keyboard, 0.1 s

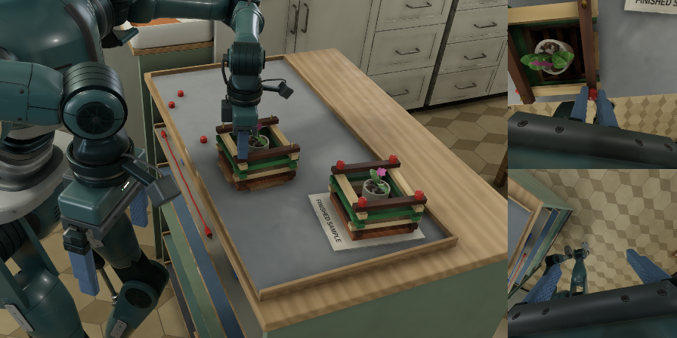R -145 490 467, 0 100 0, -32 0 -95, 110. L 8 664 927, 0 100 0, 7 0 -100, 16. Base. Camera 781, 3 61 79, 100 -5 0

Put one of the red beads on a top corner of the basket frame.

L> z15
